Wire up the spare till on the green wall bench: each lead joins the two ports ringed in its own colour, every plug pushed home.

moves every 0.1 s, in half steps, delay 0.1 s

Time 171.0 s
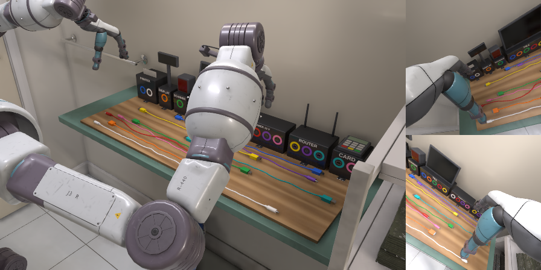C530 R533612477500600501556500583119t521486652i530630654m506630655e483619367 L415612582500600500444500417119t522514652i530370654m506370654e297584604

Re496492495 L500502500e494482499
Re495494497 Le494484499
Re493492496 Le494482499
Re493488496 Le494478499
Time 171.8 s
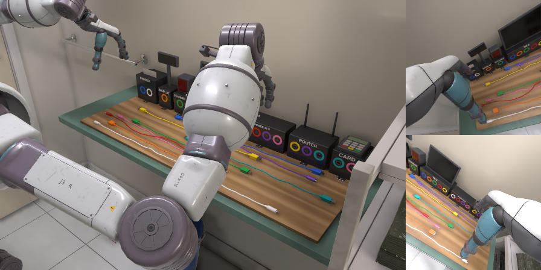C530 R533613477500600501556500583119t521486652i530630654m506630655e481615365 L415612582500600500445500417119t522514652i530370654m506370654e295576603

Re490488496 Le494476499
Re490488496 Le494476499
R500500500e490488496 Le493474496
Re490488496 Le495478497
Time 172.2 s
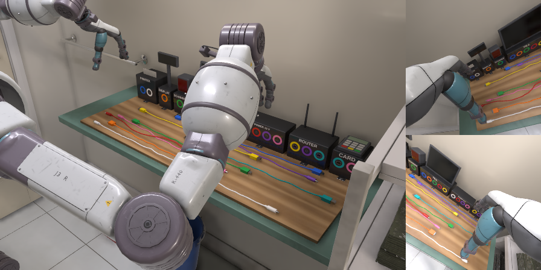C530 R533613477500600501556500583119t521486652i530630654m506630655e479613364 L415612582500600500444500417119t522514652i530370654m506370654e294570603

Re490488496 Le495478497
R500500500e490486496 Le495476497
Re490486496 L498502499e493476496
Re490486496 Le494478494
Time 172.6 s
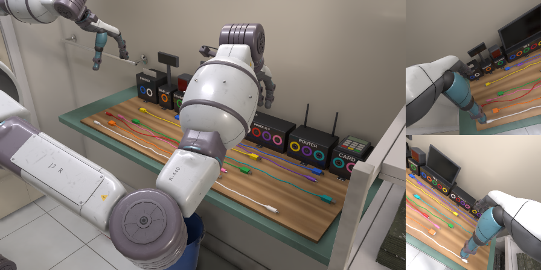C530 R533613477500600501556500583119t521486652i530630654m506630655e477610363 L415612582500600500444500417119t522514652i530370654m506370654e293566602

Re489486498 Le494476494
Re488482497 Le495472492
Re486480496 Le495468492
Re486478496 Le495468490
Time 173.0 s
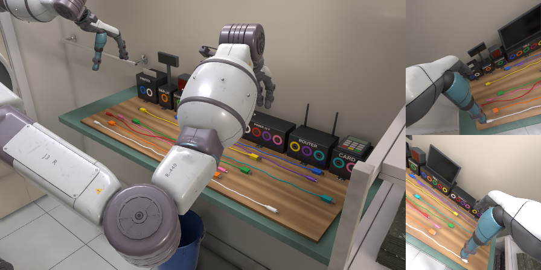C530 R533613477500600501556500583119t521486652i530630654m506630655e474607363 L415612582500600500445500417119t522514652i530370654m506370654e292560601

Re484478495 Le495466490
Re484476495 Le494464487
Re484476495 Le495462485
Re486476496 L500500500e494462482
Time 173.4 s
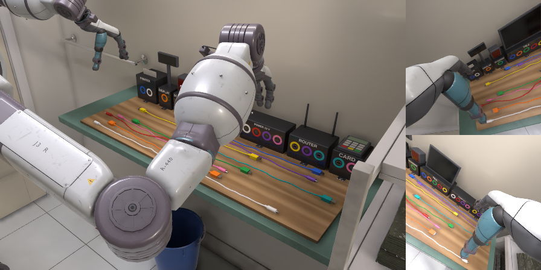C530 R533613477500600501556500583119t521486652i530630654m506630655e471602362 L415613582499600500445500417119t522514652i530370654m506370654e291553598

R498500499e485476498 Le495462481
Re485478498 Le495464481
Re488482497 L500498500e496468484
R500500500e491486499 Le496476484
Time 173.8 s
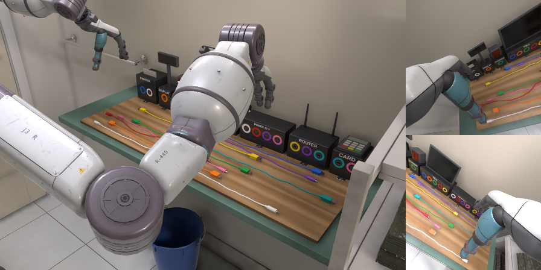C530 R533613477500600501556500583119t521486652i530630654m506630655e469597361 L415612582500600500444500417119t522514652i530370654m506370654e290545594

Re491488499 Le495480485
Re493486500 L500492500e495476485
R498498499e493492500 Le497482486
Re495494501
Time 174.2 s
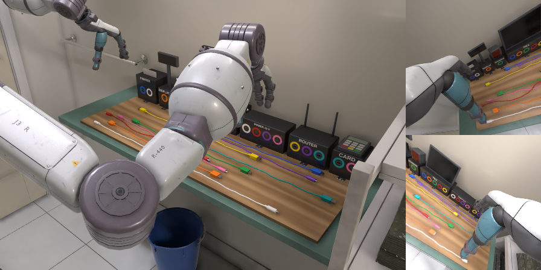C530 R533613477499600500556500583119t521486652i530630654m506630655e467595361 L415612582499600500445500417119t522514652i530370654m506370654e290541591

R500494500
Re497496501 L500496500e499490495
Le499492495
L502490501
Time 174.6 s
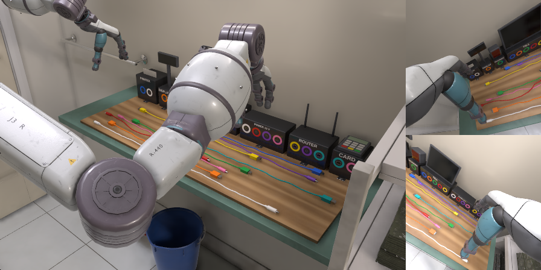C530 R533613477499600500556500583119t521486652i530630654m506630655e466594361 L414613582499600500445500417119t522514652i530370654m506370654e289539590

hold
hold
hold
hold
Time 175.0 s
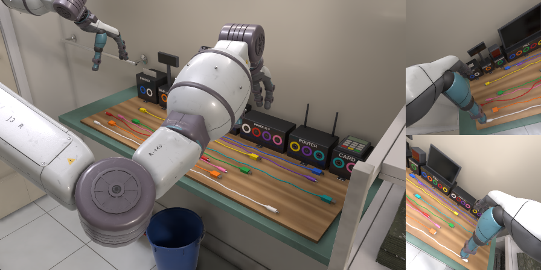C530 R533613477499600500556500583119t521486652i530630654m506630655e466594361 L415612582500600500445500417119t522514652i530370654m506370654e290539590

hold
Li499500500m500510500
Li496500500m500536493
Li493500499m501564468
Li493500499m502561447
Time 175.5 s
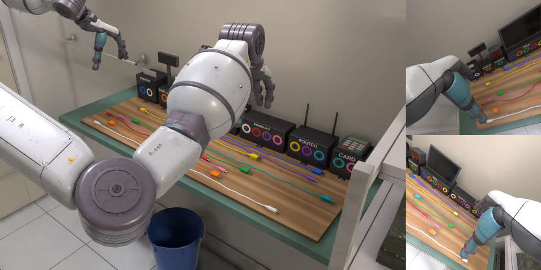C530 R533613477499600500556500583119t521486652i530630654m506630655e466594361 L415612582500600500445500417111t522514652i528371654m506393652e290539590

Lm503538448
hold
hold
Lm500501496
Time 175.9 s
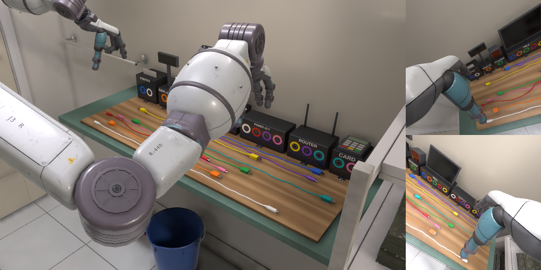C530 R533613477500600501556500583119t521486652i530630654m506630655e466594361 L415612582500600500445500417086t522514652i522371653m509445595e290539590

hold
Ri499500500m500492500
Ri496500500m500468494
Ri493500499m501438471
Ri493500499m502435445
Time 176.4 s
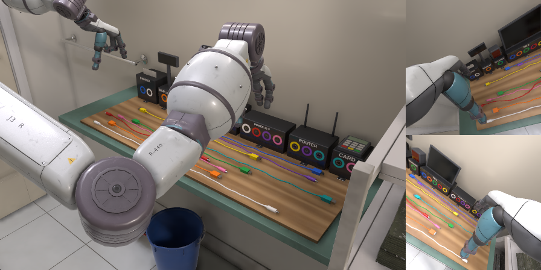C530 R533612477500600501556500583113t521486652i528629654m506610652e466594361 L415612582500600500445500417086t522514652i522371653m508445593e290539590

hold
Rm502485471
Rm501497491
Rm501499493
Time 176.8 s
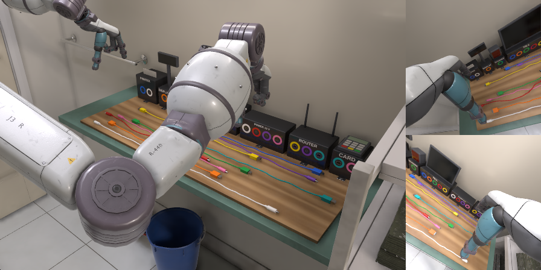C530 R533612477500600501556500583086t521486652i522629653m508555599e466594361 L415612582500600500445500417086t522514652i522371653m508445593e290539590

Rt500501500i499493502 L500500500t500499500i500508502
R493506515495496492500t500504501i500489502m500500496 L497512501502508501500t500496501i500511502
R483516532490490482500t500507501i500486501 L493528503506520501500t500493501i500514501
R466524556482484468500t500510501i500488500 L486550503511534505500t500490501i500512500
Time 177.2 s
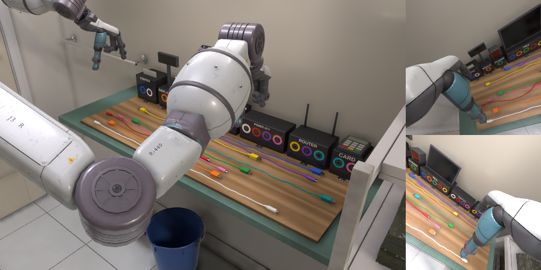C530 R533613479503600498555500584079t521489652i521621655m509554593e467594362 L414613582499600501442500419079t522512652i522379654m508445593e288540590

R451526576479478457500t500511501i500489500 L480562506517546506500t500489501i500511500e468516502
R439524589480472448500t500511500i500490500 L475570503520554505500t499489500i499510500e461516502
R431518594482468445500t500511500i500489494 L472572499522556506500t500489500i500511494e458518500
R425508597488466443500t500511500i501489489 L469570497522558506500t500489500i501511489e456520499
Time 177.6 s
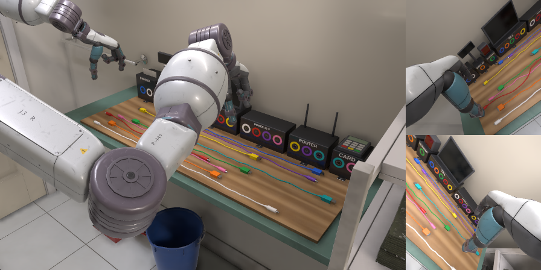C530 R524618494534593488540497592058t522502653i522606654m509554593e469596370 L410626583497599514418506442058t521498653i521394654m508445593e282544590

R421496599493462442500t500509498i502490484 L470562496525558506500t500491498i502510484e456514499
R414494600498460445500t501510492i503491486 L467560496524558503500t501490492i503509486e456514499
R411484600505458447500t502511485i503491491 L468556495526558504500t502489485i503509491e459510498
R407476603508454449500t502511482i502490497 L469546500527558502500t502489482i501510497e460504497
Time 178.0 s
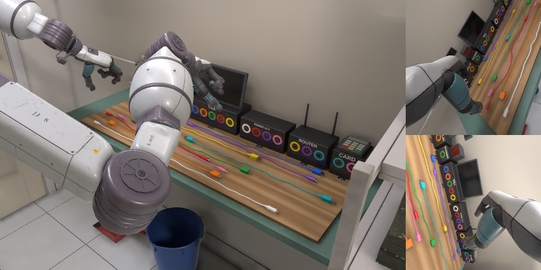C530 R509617514570572497513491599038t522515649i524592637m509554593e468605380 L404639583502595532402509481037t522485649i524408637m508445593e274547590

R404472603511452451500t501509487i501494500 L471540501528556501500t501491487i500506500e464500497
R405474602513452456500t500508493i500495500 L474534505529554499500t500491493i500505500
R405472602513450459500t500509498i500496500 L476526509531554500500t500491498i500504500
R406470600515448460500t500508500 L479516515533554499500t500492500
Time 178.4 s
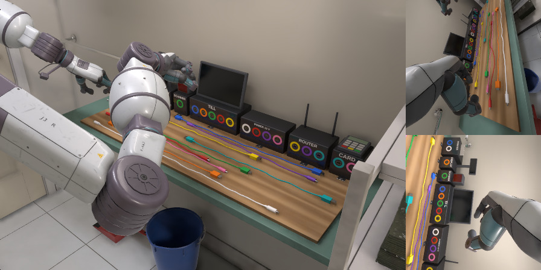C530 R490610537585544527477486596022t524527634i526584635m509554593e465612388 L400647584517586547403507522021t524473634i525416635m508445593e267547589

R406474600514446462500t500504500 L480510521534552498500t500497500i500502500
R407480598511444462500t500502500 L483504525534550498500t500498500
R408480596511442462500t500502500 L487494532537548497500t500498500
R410486593509442463500t500501500 L490484539540548496500t500500499i500501499
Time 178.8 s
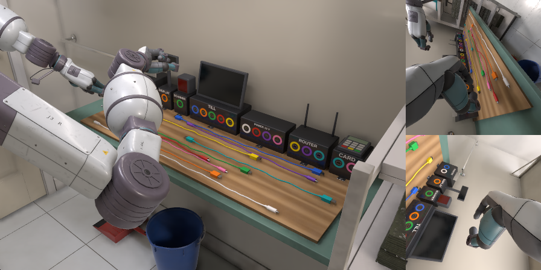C530 R470603559578517561440490579014t524533634i526581635m509554593e467612397 L397647589538572558418498557014t524467634i526419636m508445593e261544588

R415494589506442464500t501502499i501496499m500500499 L492480544542546497500t501496498i501506498m500500498
R428500576504446467500t500500499i500499500m499500500 L492474544536540499500t500499500i500501500m500501500
R443504559502454473500t500501500i500501500m500500501 L497474540532534498500t500497499i500503499m500500499
R455508547500460477500i500502500m500500501 L496476537529530499500t500500501i500497501m500500501
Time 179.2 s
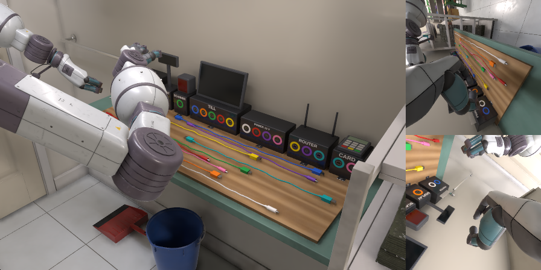C530 R452600577551497586415506552011t524535633i526579635m508554593e475601408 L396642598558555561438481576010t524464633i526422635m508446592e257540588

R462510540496462479500i500501500 L499472537528528501500
R466510536495464478500 L498468538528526501500
R469512532495466478500 L498470538527524502500
R470516531493466477500 L496470542528524503500
